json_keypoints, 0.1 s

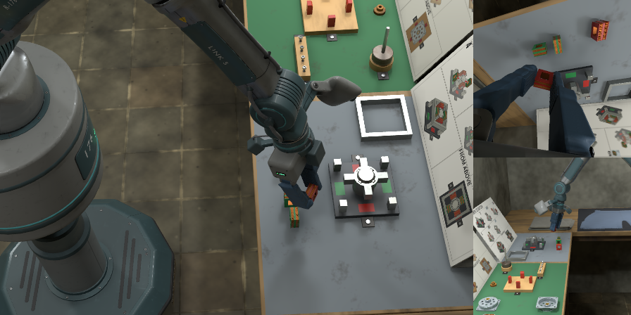R 617 -169 96, 26 -6 -96, 45 89 7, 28. Base. Camera 520 -824 1184, -3 55 -83, 100 0 -4
{"arm": {"points": [586.0, -161.9, 212.1, 606.0, -190.0, 94.8, 627.5, -147.5, 97.9]}, "base": [0.0, 0.0, 0.000]}

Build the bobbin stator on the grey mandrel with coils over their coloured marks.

{"arm": {"points": [605.5, -140.5, 217.0, 629.0, -158.6, 100.3, 641.6, -141.7, 102.1]}, "base": [0.2, 0.0, 0.000]}
